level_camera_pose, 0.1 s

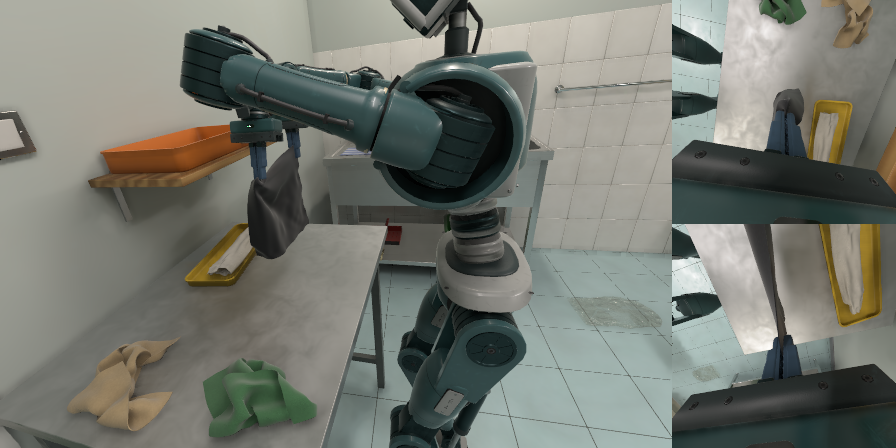R -139 190 922, -1 100 -2, -96 -1 27, 2. L -199 187 715, -7 97 -23, -96 -1 27, 2. Base. Camera 1330, -4 42 91, 99 10 0
R465547480499600498404499527002 L450547429493597477404499527002 B500500500

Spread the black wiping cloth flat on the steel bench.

R463549482496600500404496527000 L448549429491597478404497527001
